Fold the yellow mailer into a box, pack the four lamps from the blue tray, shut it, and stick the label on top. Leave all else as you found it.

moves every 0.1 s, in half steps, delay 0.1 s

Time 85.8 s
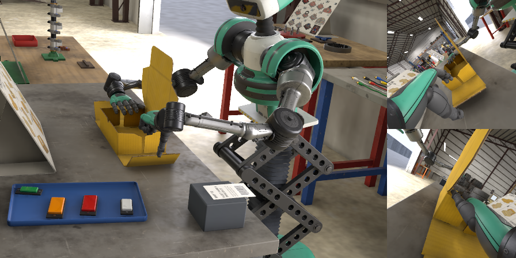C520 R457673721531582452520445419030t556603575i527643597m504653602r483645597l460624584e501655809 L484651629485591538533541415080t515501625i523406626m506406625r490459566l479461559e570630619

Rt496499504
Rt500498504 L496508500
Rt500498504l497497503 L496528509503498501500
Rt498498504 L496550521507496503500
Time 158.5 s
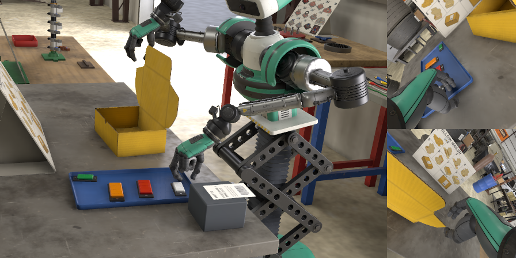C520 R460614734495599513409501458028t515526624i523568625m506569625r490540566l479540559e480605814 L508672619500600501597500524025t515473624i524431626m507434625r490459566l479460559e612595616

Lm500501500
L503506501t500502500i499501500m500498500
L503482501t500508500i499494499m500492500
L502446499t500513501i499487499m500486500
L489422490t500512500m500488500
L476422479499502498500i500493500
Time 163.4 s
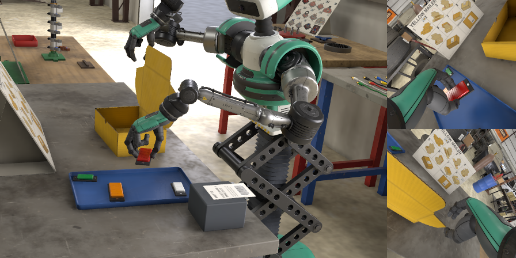C520 R460614734495599513409501458028t515526624i523568625m506569625r490540566l479540559e480605814 L476652613498600501599502487030t515476624i523431625m506432625r490458560l478459554e581623615

L481474570500538504500t502484496i499508498m500508497r500499498l500499498e468502505
L481482570502538503500t501482496m500509497r500500498
L480488568502536503500
L480496568502536503500
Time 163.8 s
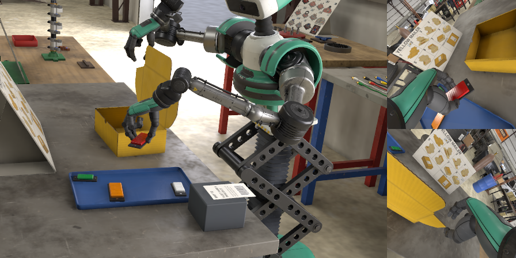C520 R460614734495599513409501458028t515526624i523568625m506569625r490540566l479540559e480605814 L472647628496600503592505460029t516476624i523432625m507432625r490458557l478459552e574625616

L480498568502536503500r499499499l500500499
L481498570504538502500
L479498571504538502500
L479500571504536502500
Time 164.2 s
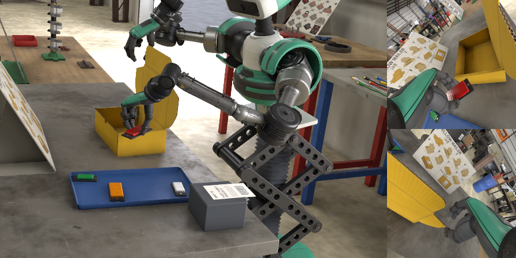C520 R460614734495599513409501458028t515526624i523568625m506569625r490540566l479540559e480605814 L468647643495600506577508437029t515476624i523432625m507432625r490457556l478459551e564628620

L480500568504536502500
L480500568504536502500
L480502568504536502500
L481504570504536502500
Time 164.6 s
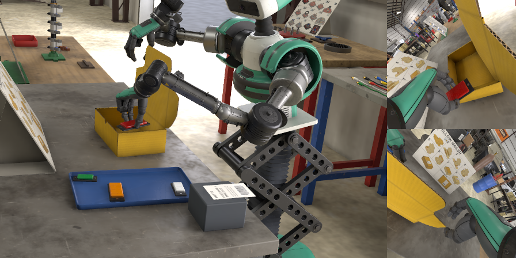C520 R460614734495599513409501458028t515526624i523568625m506569625r490540566l479540559e480605814 L463647658495599510557511418029t515476624i523432625m507432625r489457556l478459551e553629626

L479502571504536502500
L476506580504534502500
L471510592505530504500e445498545
L477536579504520502500
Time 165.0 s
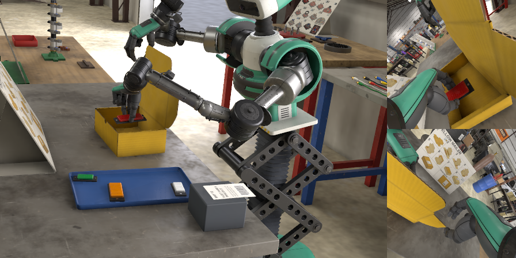C520 R460614734495599513409501458028t515526624i523568625m506569625r490540566l479540559e480605814 L458648675497599514533514407029t515476624i523432625m507432625r489457556l478459551e541630635

L487564548503510501500
L496582521
L501584506
L503570501501500502500
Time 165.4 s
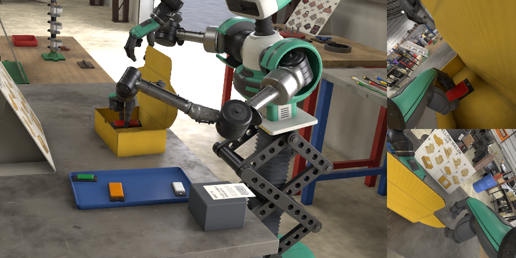C520 R460614734495599513409501458028t515526624i523568625m506569625r490540566l479540559e480605814 L456662685497599516527516405029t515476624i523432625m507432625r489457556l478459551e540636640

L500550500t501484496i500507499
L500528500t500493499i500503500m500504499
Lt500501500i499500500m500499500
L502504499i499499500
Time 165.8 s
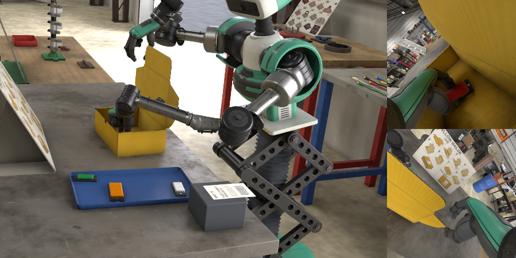C520 R460614734495599513409501458028t515526624i523568625m506569625r490540566l479540559e480605814 L456671685497599516526516405030t515476624i524431626m507431626r489457556l478459551e541638640

Lt500502500i500498500m500498500
Lt500503500m500498500
Lt500505500i500497499m500496499
Lt500508500i500494499m500494499r500502503l501502502
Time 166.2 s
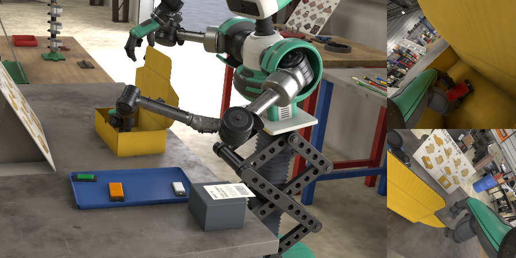C520 R460614734495599513409501458028t515526624i523568625m506569625r490540566l479540559e480605814 L456671685497599516526516405033t515477624i523429626m507429626r489457556l478459551e541638640

Lt500509501i500495500r500501503l501502505
Lt500510500r500502507l500501504
Lt500509501l500500503
Lt500509501r500500504
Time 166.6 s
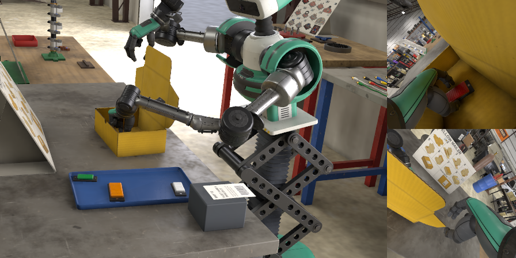C520 R460614734495599513409501458028t515526624i523568625m506569625r490540566l479540559e480605814 L456671685497599516526516405043t515481624i523423626m507423625r490459562l478460555e541638641

Lt500509501r500500502l501500502
Lr500500502
Ll501500502
Ll500500502
L501484497t499508501
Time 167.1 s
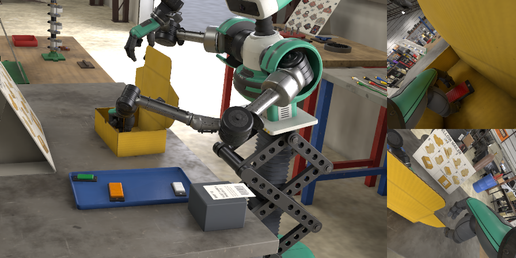C520 R460614734495599513409501458028t515526624i523568625m506569625r490540566l479540559e480605814 L456671685497599516526516405045t515483624i523423626m507423625r490459565l479460558e541638641

L501456497t499510501i500499500m499499501
L499426498500500500500t500503500i500497500m499497501
L501410497t500497499e486462488
L502414480499496498500m500498500e493460481
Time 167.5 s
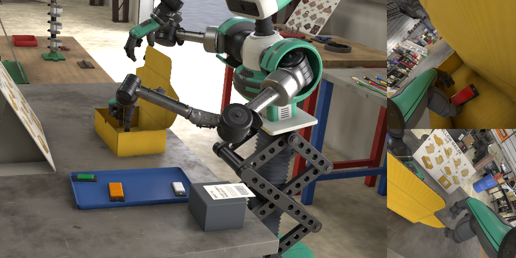C520 R460614734495599513409501458028t515526624i523568625m506569625r490540566l479540559e480605814 L456658684497599516526516405054t515490625i523421626m506421626r490459565l478460559e539633639

L503432451499490498500t500497500
L507458426497482499500
L508480409496476498500t500499500
L508492412496472498500
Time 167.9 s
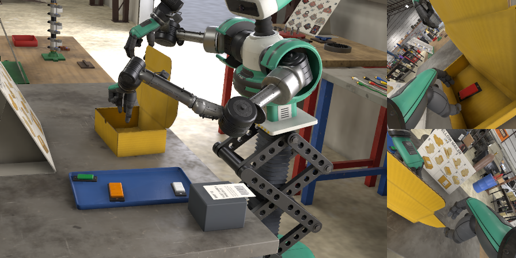C520 R460614734495599513409501458028t515526624i523568625m506569625r490540566l479540559e480605814 L457648670496599513538514409052t515487625i523420626m506420626r490459565l478460559e543628632

L505496420496466498500
L507496426496464498500
L507496426496464498500
L505496427496464498500
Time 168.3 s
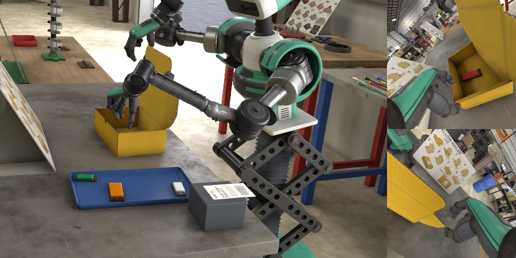C520 R460614734495599513409501458028t515526624i523568625m506569625r490540566l479540559e480605814 L458647653495599509561511421051t515486624i523420626m506420626r490459565l478460559e551628626

L505500427496464498500
L505500427496464498500e533488478
L505498427496464498500
L505498427496464498500
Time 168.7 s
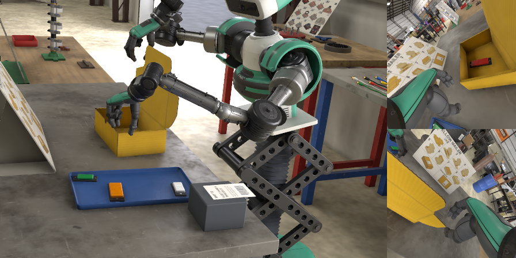C520 R460614734495599513409501458028t515526624i523568625m506569625r490540566l479540559e480605814 L459647637495600506580507440051t515486624i523420626m506420626r490459565l478460559e558625622

L506500429498464497500
L507500426498464497500
L505502427499464498500
L505504427498464497500
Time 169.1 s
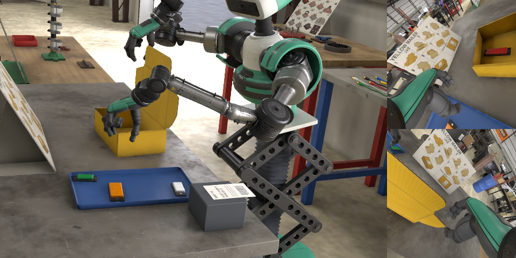C520 R460614734495599513409501458028t515526624i523568625m506569625r490540566l479540559e480605814 L460647621496600503593505464051t515486624i523420626m506420626r490459565l478460559e562624619

L505508427498464497500
L505508427498464497500
L505510427498464497500
L505512427498464497500
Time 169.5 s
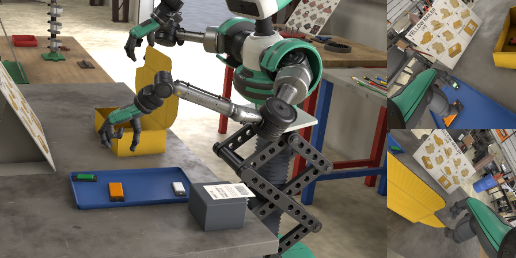C520 R460614734495599513409501458028t515526624i523568625m506569625r490540566l479540559e480605814 L461649605498600502599502490051t515486624i523420626m506420626r490459565l478460559e564623618

L505514427498464497500
L505514427498464497500
L506512429498466497500e495488499
L504508449499476498500
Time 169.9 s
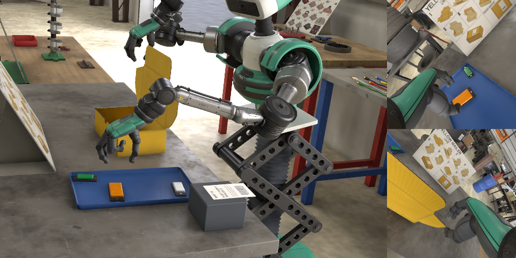C520 R460614734495599513409501458028t515526624i523568625m506569625r490540566l479540559e480605814 L462652589501600501599499516051t515486624i523420626m506420626r490459565l478460559e563621618

hold
hold
hold
L500538507
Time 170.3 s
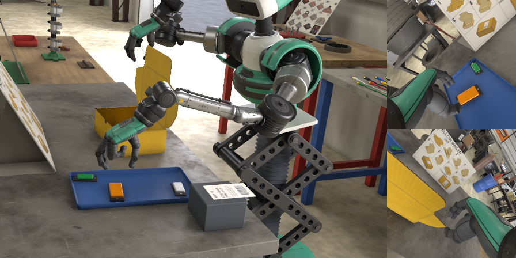C520 R460614734495599513409501458028t515526624i523568625m506569625r490540566l479540559e480605814 L463653586501600501598499521051t515486624i523420626m506420626r490459565l478460559e563620618

L499574514500498500500
L499578514
L499560510
L500550504
